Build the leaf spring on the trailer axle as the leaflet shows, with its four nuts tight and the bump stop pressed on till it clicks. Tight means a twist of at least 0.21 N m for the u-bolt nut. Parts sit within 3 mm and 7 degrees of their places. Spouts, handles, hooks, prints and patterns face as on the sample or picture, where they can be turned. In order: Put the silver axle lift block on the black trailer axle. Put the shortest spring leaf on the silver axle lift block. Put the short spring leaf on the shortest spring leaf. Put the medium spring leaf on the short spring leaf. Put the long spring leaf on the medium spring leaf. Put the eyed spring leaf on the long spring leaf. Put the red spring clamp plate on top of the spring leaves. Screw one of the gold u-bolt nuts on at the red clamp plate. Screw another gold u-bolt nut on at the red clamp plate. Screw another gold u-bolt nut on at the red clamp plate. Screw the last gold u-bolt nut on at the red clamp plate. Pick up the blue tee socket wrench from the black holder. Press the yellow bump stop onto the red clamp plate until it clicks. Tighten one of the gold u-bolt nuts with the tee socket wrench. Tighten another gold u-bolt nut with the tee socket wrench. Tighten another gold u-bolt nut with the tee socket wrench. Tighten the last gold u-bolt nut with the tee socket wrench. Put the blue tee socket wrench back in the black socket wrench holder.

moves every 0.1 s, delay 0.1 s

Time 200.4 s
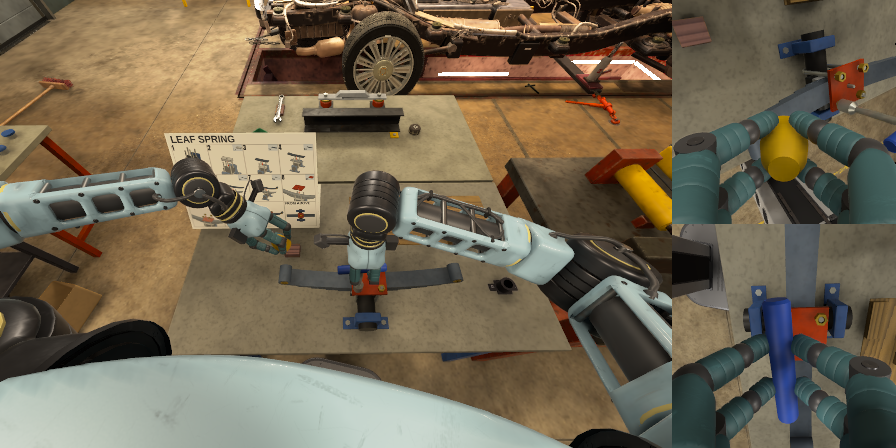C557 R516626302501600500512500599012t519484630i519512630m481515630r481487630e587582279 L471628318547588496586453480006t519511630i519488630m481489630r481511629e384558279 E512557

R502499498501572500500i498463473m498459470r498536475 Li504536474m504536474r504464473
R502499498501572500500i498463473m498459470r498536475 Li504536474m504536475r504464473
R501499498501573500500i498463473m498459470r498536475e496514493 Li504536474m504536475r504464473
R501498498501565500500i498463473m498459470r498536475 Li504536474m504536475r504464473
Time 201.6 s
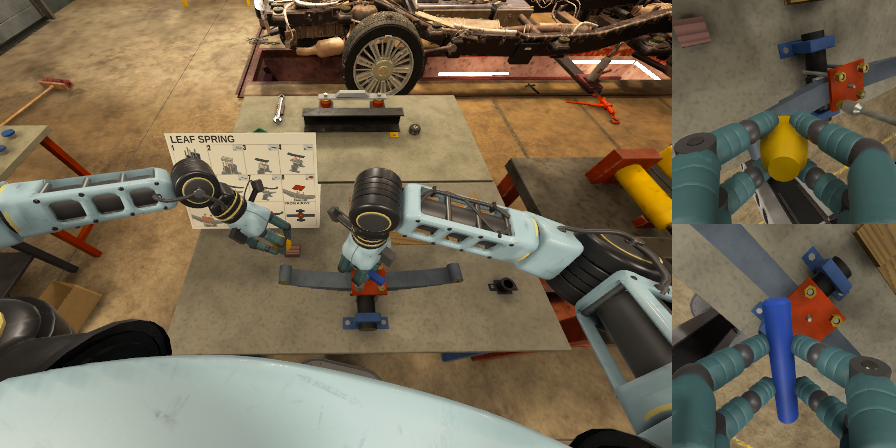C557 R516623302501600500561499579012t519484630i519512631m481515630r481487630e588579280 L471628318547588496586453480007t518511630i519488629m481489630r481511629e384558279 E512557

R501499498499429500500i498463473m499459470r498536475e503485505 Li504536474m504536474r504464473
R501499499499429500500i499463473m499459470r499536475 Li504536474m504536474r504464473
R501499499499429500500i499463473m499459470r499536475 Li504536474m504536474r504464473
R501499499499429500500i499463473m499459470r499536475 Li504536474m504536474r504464473
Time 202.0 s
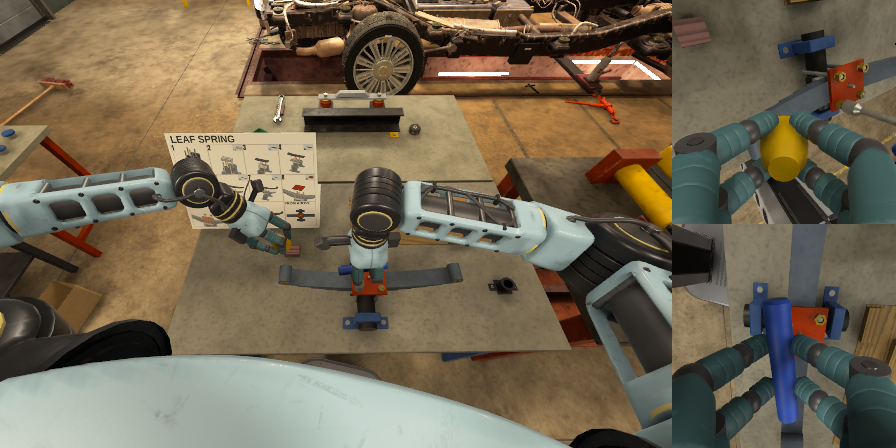C557 R516624302500600500483500598012t519484630i519512631m481515630r481487630e590574282 L471628318547588496586453480007t518511630i519488629m481489630r481511629e384558279 E512557

R501498498500429500500i499463473m499459470r499536475 Li504536474m504536474r504464473
R501498498500429500500i499463473m499459470r499536475e502486504 Li504536474m504536474r504464473
R501498498500429500500i499463473m499459470r499536475 Li504536474m504536474r504464473
R501499499499430500500i499463473m499459470r499536475 Li504536474m504536474r504464473
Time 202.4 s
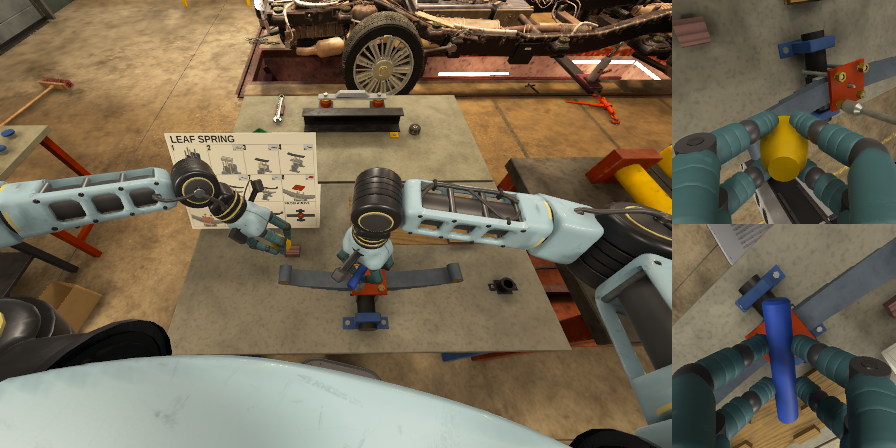C557 R516623302500600500416500554012t519484630i519512631m481515630r481487630e590570283 L471628318547588496586453480007t518511630i519488629m481489630r481511629e384558279 E512557

R501499499499430500500i499463473m499459470r499536475 Li504536474m504536474r504464473
R501499499499429500500 Li504536474m504536474r504464473
R501499498500429500500 Li504536474m504536474r504464473
R500498498500429500500 Li504536474m504536474r504464473
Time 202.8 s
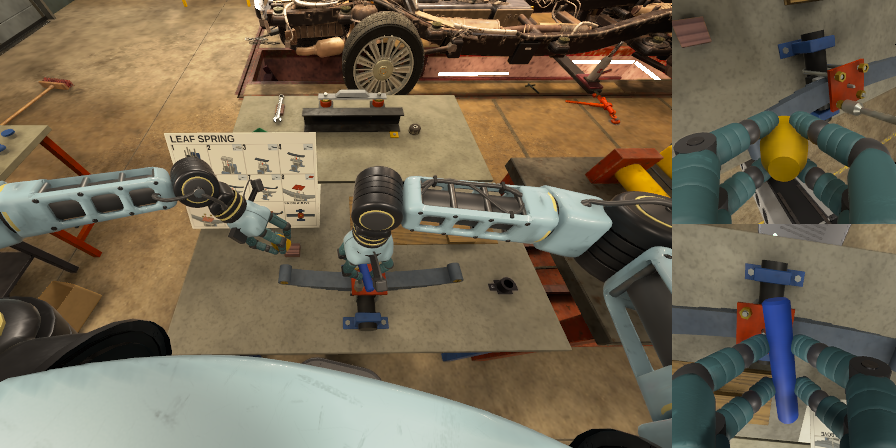C557 R516623302500600499403500475012t519484630i519512631m481515630r481487630e590566284 L471628318547588496586453480007t518511630i519488629m481489630r481511629e384558279 E512557

R501498498500429500500 Lt498477487i504536474m504536474r504464473
R501499498500429499500 Li504536474m504536474r504464473
R501499499500429500500 Li504536474m504536474r504464473
R500499499500429500500 Li504536474m504536474r504464473
